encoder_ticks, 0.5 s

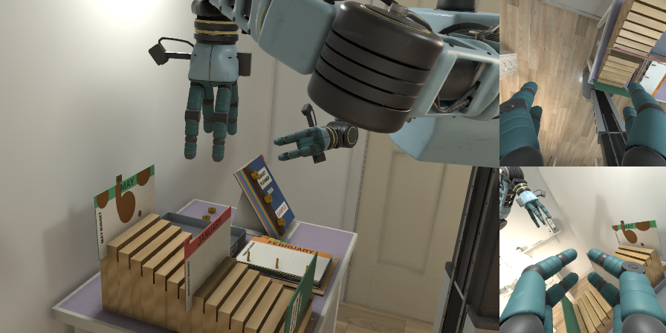R joints 13 94 -80 130 50 50 108, 315 -179 334, 61 79 3, 71 -54 -46, 13, tips 19 -15 131, 19 15 131, -19 15 131, -19 -14 131. L joints 98 58 -80 115 -79 103 -31, 415 217 461, 0 0 -100, 0 -100 0, 112, tips 19 66 131, 19 -66 131, -19 -66 131, -19 66 131. Torso joints 870. Base. Camera 301 895 663, 8 -94 -33, -99 -11 6
2192,3114,1142,3532,2613,2618,3275,13,19,-15,131,19,15,131,-19,15,131,-19,-14,131,3165,2710,1138,3356,1152,3225,1690,112,19,66,131,19,-66,131,-19,-66,131,-19,66,131,870,0,0,2048

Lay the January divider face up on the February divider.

2317,2976,1236,3380,2246,2465,3531,13,19,-15,131,19,15,131,-19,15,131,-19,-14,131,3165,2710,1138,3357,1152,3225,1690,112,19,66,131,19,-66,131,-19,-66,131,-19,66,131,870,0,0,2048
